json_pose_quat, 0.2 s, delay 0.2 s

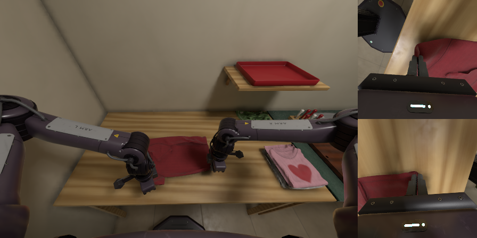R 391 -175 30, -4 0 -100, -100 -1 4, 3. L 306 134 56, -1 3 -100, 91 42 0, 3. Base. Head 0 45. Camera 137 0 644, 70 0 -71, 0 -100 0
{"right": {"position": [0.391, -0.175, 0.030], "rotation": [0.012, 0.709, -0.705, -0.014], "gripper": 0.003}, "left": {"position": [0.306, 0.134, 0.056], "rotation": [0.010, -0.539, -0.842, -0.009], "gripper": 0.003}, "base": [0.000, 0.000, 0.000], "head": [0.001, 0.787]}

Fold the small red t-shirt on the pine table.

{"right": {"position": [0.404, -0.174, 0.048], "rotation": [0.050, 0.708, -0.703, -0.052], "gripper": 0.005}, "left": {"position": [0.344, 0.134, 0.103], "rotation": [0.039, -0.610, -0.792, 0.004], "gripper": 0.000}}
